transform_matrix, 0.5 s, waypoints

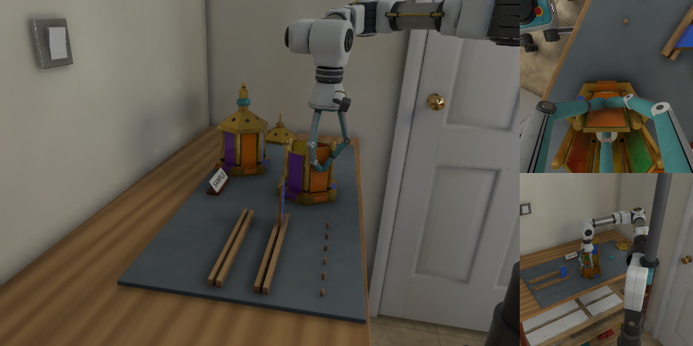R 390 -370 104, 0 -2 -100, 77 -64 1, 2, tips 0 -6 199, 5 2 199, -9 6 199. Base. Camera 915 326 441, -42 -82 -38, -89 45 2
matrix: 0.637 0.771 -0.003 0.390 0.771 -0.637 -0.016 -0.370 -0.014 0.008 -1.000 0.104; gripper: 0.002; thumb: 0.000 -0.006 0.199; index: 0.005 0.002 0.199; middle: -0.009 0.006 0.199
base: 0.000 0.000 0.000

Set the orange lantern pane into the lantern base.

matrix: 0.637 0.771 -0.003 0.391 0.771 -0.637 -0.016 -0.370 -0.014 0.008 -1.000 0.089; gripper: 0.000; thumb: 0.000 0.000 0.197; index: -0.002 -0.002 0.196; middle: 0.000 0.001 0.196
